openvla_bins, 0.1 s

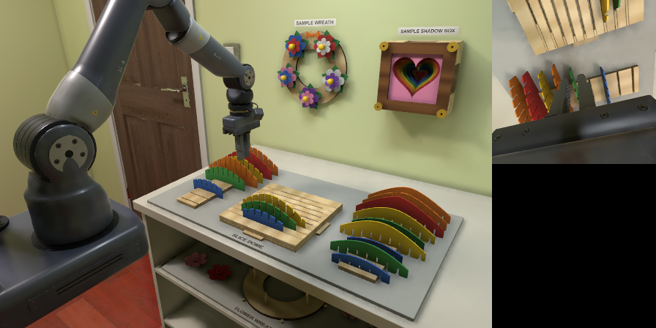R -8 -29 1055, 5 93 37, -64 32 -70, 14. Base. Camera 518, -5 -92 -38

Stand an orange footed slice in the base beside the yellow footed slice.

121 124 144 128 128 128 33 128 128 128
